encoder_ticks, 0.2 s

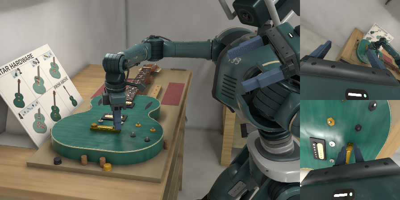R joints 88 13 -84 84 -93 95 -123, 474 -2 103, 0 1 -100, -24 97 0, 24. L joints 116 117 -25 138 128 -95 -133, 180 348 411, 89 -7 -46, 5 -97 24, 110. Torso joints 381. Base. Camera 357 994 616, 1 -92 -39, -100 -1 1
3049,2196,1087,3005,995,3123,648,24,3363,3384,1765,3620,3501,968,530,110,381,0,0,2048

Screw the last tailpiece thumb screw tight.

3053,2192,1081,3001,997,3122,346,24,3363,3384,1764,3620,3501,968,530,110,381,0,0,2048
